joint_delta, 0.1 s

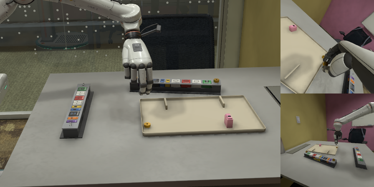R joints -1 46 66 -64 83 77, 772 -123 124, 0 0 -100, 9 -100 0, 16, tips 21 47 176, 34 84 178, 9 85 178, -15 60 80, -31 59 72. Torso joints 451. Base. Camera 624 -1525 741, 9 91 -41, 99 -11 -2

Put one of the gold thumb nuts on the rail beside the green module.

R495482531503480509486t501513497i499494498m499494498r500500500l501500500
